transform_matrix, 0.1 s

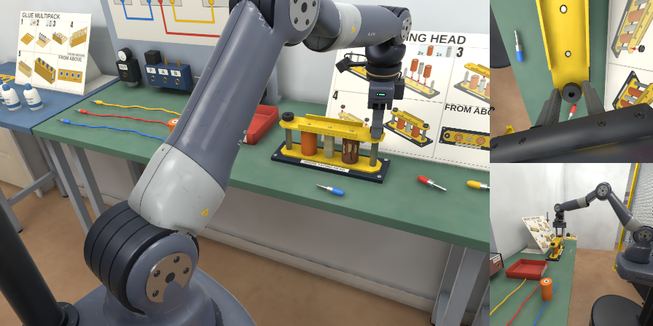R 652 -15 117, 0 0 -100, 89 45 0, 36. Camera -81 -358 565, 57 61 -56, 68 -72 -9
matrix: -0.450 0.893 -0.004 0.652 0.893 0.450 -0.001 -0.015 0.001 -0.004 -1.000 0.117; gripper: 0.036

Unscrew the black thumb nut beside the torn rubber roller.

matrix: 0.022 1.000 -0.004 0.652 1.000 -0.022 0.000 -0.015 0.000 -0.004 -1.000 0.117
